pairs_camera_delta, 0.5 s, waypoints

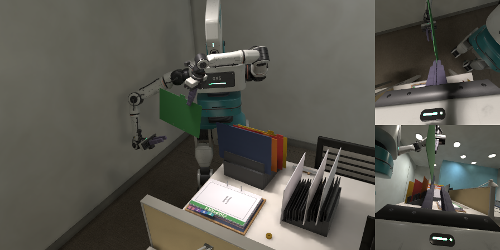R -147 84 1879, 69 -17 -70, -57 46 -68, 20. L 12 -118 1667, -22 72 66, 61 -42 67, 0. Base. Camera 1891, -11 -86 -50

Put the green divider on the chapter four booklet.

R: position x=+3 y=-2 z=-2 rotation rx=-0.4 ry=-0.3 rz=-0.2 | L: position x=+23 y=+67 z=+2 rotation rx=-4.1 ry=+1.1 rz=-9.1 grip=-1 | base forward=+0 left=+0 turn_left=+0.0
